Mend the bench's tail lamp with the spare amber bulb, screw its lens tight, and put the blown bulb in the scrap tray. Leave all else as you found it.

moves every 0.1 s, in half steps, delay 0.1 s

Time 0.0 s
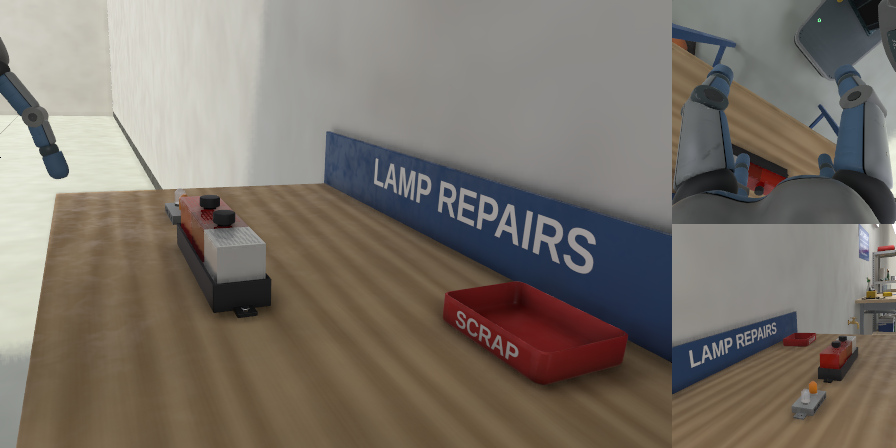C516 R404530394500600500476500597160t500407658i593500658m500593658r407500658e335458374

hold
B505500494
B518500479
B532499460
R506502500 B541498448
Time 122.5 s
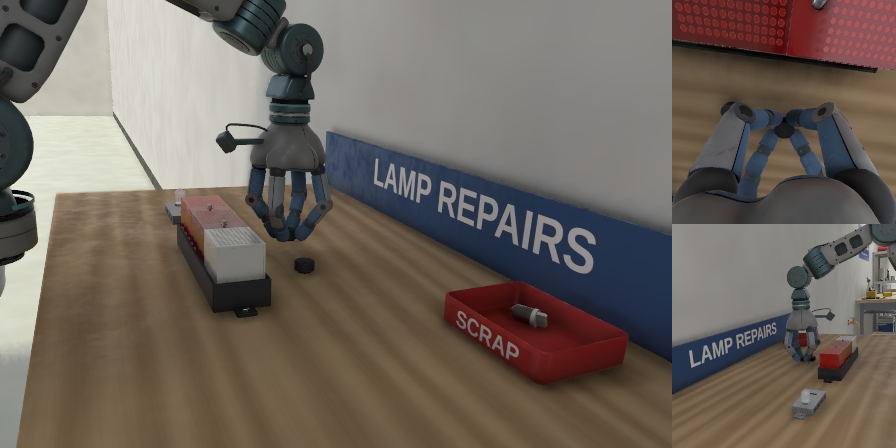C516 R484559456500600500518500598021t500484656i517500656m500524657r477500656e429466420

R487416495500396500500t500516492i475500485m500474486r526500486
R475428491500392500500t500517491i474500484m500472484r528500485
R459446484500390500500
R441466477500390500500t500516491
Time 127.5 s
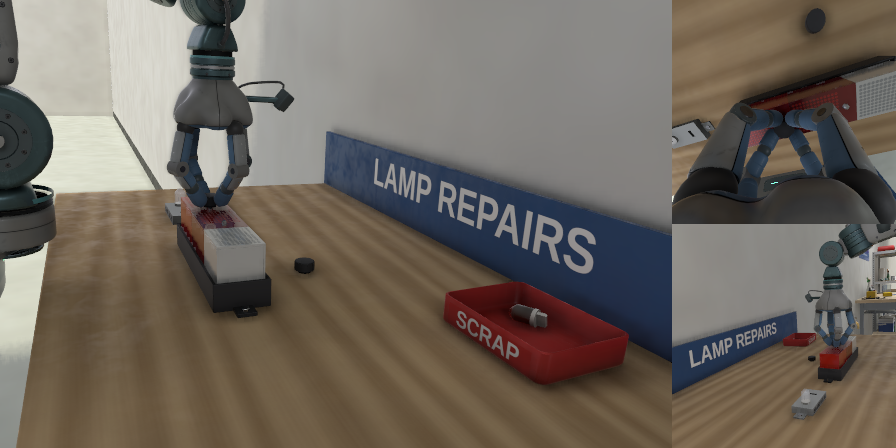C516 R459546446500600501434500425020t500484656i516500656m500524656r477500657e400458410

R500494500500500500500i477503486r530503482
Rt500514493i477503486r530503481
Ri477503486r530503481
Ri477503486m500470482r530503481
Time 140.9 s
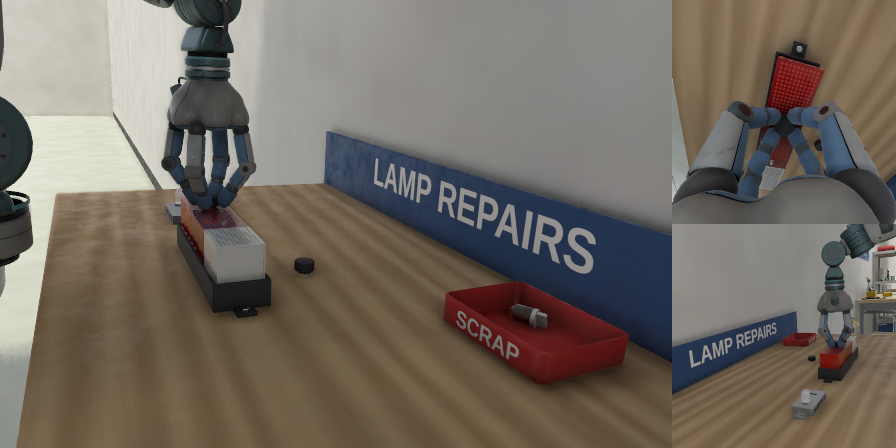C516 R457547445500600499598500479021t500481657i520500657m500520658r480500657e404458403

R500500500500616500500
R500500500500618500500
R500500500500618500500e495500504
R500500500500616500500
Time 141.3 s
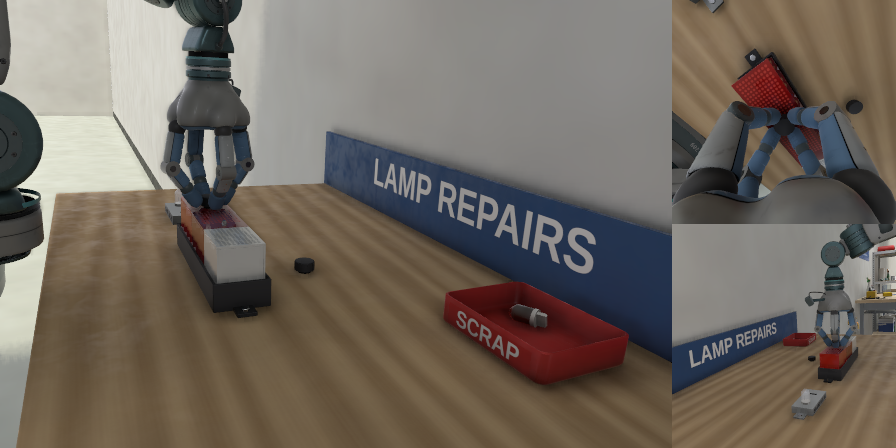C516 R457547446500600500549500413021t500481657i520500657m500520658r480500657e403458406

R500500500500616500500
R500500500500616500500
R500500500500616500500
R500500500500608500500
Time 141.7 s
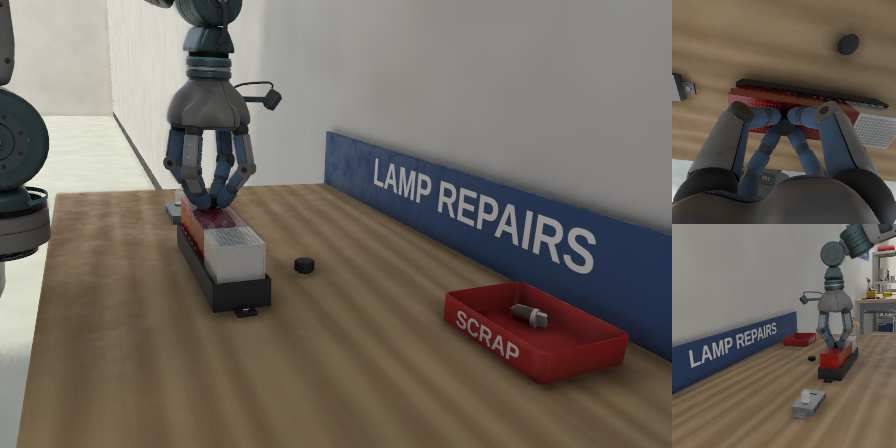C516 R458547446500600500478500402021t500481657i520500657m500520658r480500657e401458407

R500500500500570500500
R500500500500528500500
hold
hold
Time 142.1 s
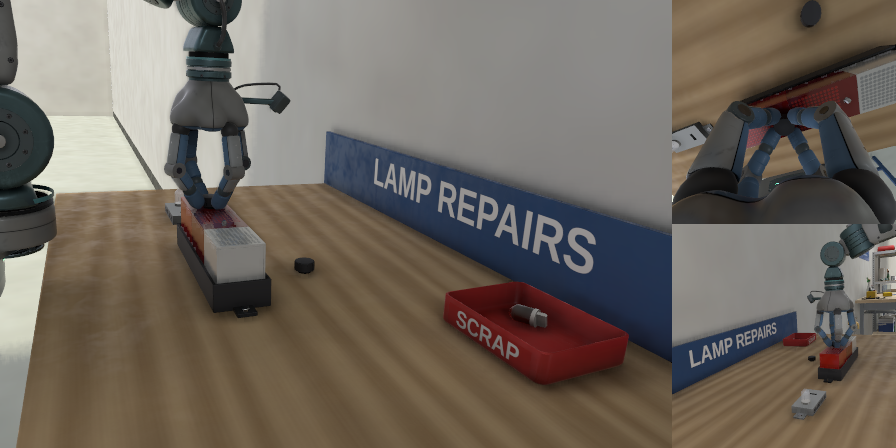C516 R458547446500600500432500426021t500481657i520500657m500520658r480500657e400458410

R500498500500498500500t500514493i478500488m500477487r521500488
R500498500500494500500t500505498i492500497m500492497r507500497
R500500500500480500500t500499500i501500500m500501500r499500500
R500500500500462500500t500497500i503500500m500503500r497500500e505500487
R500500500500430500500t500495500i505500500m500505500r495500500
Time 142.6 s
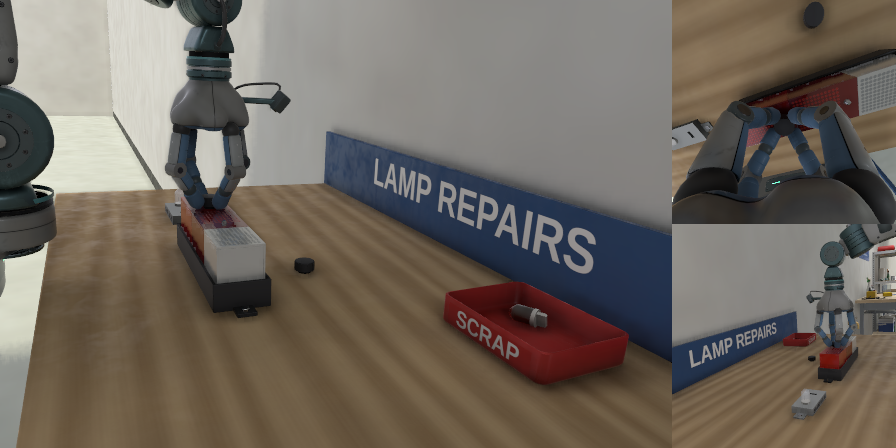C516 R458547446500600500435500424022t500480657i521500658m500521658r479500657e400458410

R499500498500400500500t500494500i505500500m500505500r494500500
R500500500500386500500i504500500m500504500
R500500500502382499500t500498500r498500500
R500500500502382499500m500500499
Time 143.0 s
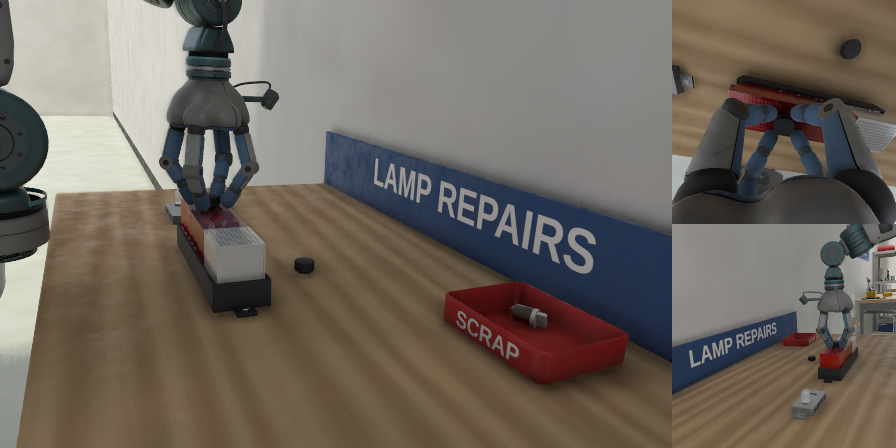C516 R458547445500600499495499400034t500473657i526500658m500527658r473500657e402458407

R500500500500380500500
R500500500500380500500
R500500500500382500500
R500498500500382500500
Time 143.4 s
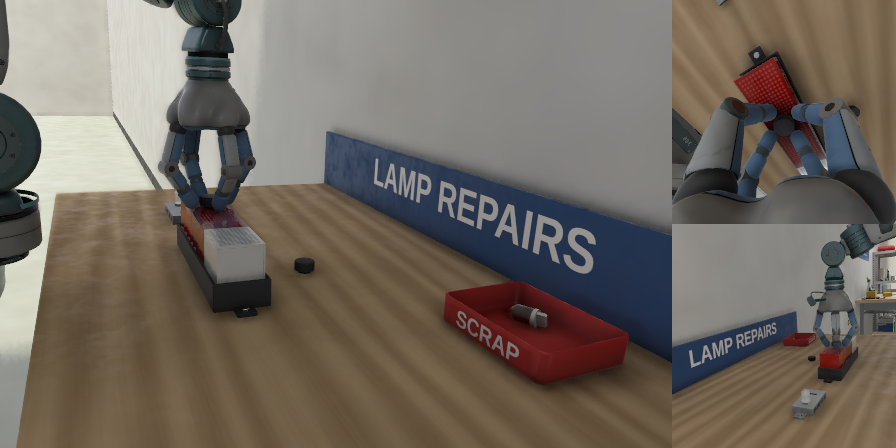C516 R458547446500600500573500431035t500473657i527500658m500527657r473500657e403458405

R500500500500382500500
R500500500500382500500
R500500500500380500500
R500500500500380500500
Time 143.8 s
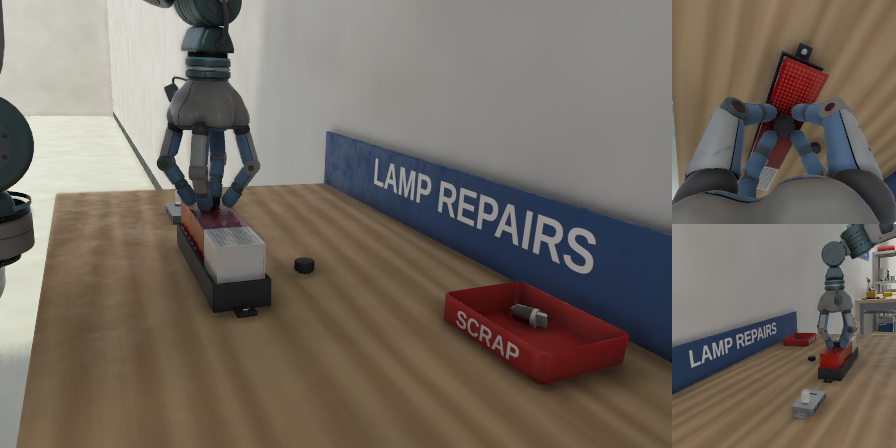C516 R458547445500600500600500509035t500473657i527500658m500527657r473500657e404458403

R500500500500382500500
R500500500500382500500
R500500500500382500500
R500500500500380500500
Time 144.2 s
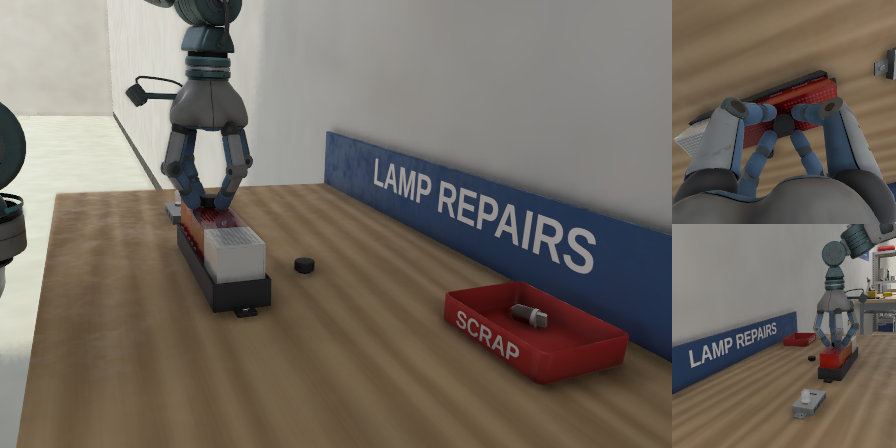C516 R458547445500600500558500582035t500473657i527500658m500527657r473500657e405458402

R500500500499380498500
R500500500499382498500
R500500500500382500500
R500500500500382500500
